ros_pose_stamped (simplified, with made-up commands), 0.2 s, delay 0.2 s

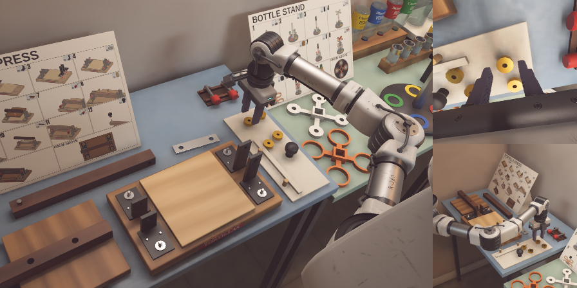R 783 -200 847, 0 0 -100, 100 0 0, 42. Base. Camera 145 398 1666, 53 -41 -74, -50 -86 12
pose: {position: {x: 0.7833, y: -0.1996, z: 0.8475}, orientation: {x: -0.707, y: -0.708, z: 0.000, w: 0.001}}
gripper: {position: 0.0417}
base: {forward: 0.0000, left: 0.0000, turn_left: 0.000}

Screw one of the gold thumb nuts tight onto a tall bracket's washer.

pose: {position: {x: 0.7830, y: -0.2002, z: 0.8383}, orientation: {x: -0.707, y: -0.708, z: -0.001, w: -0.001}}
